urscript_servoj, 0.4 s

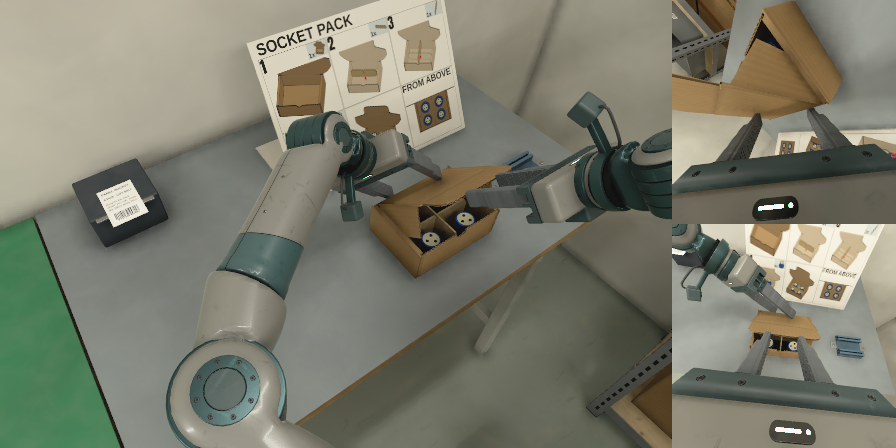R joints 142 29 -116 130 -100 69 101, 574 -114 192, 70 0 -71, -1 -100 0, 50. L joints 98 17 -90 69 126 -59 14, 717 -102 91, 0 -71 -70, 52 60 -61, 84. Torso joints 524. Base. Camera 313 335 694, 52 -36 -78, -56 -83 0
servoj([2.4865, 0.5145, -2.0281, 2.2706, -1.7382, 1.2021, 1.7672]) # right
rq_move(156) # right
servoj([1.7085, 0.2888, -1.5786, 1.2101, 2.2061, -1.0343, 0.2522]) # left
rq_move(88) # left
set_torso([0.524])
set_base([0.000, 0.000, 0.0000])

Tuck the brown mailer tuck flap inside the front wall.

servoj([2.4486, 0.5031, -2.0516, 2.3323, -1.8187, 1.2047, 1.8618]) # right
servoj([1.7062, 0.2844, -1.5799, 1.2031, 2.2058, -1.0400, 0.2451]) # left
set_base([0.000, 0.000, 0.0002])
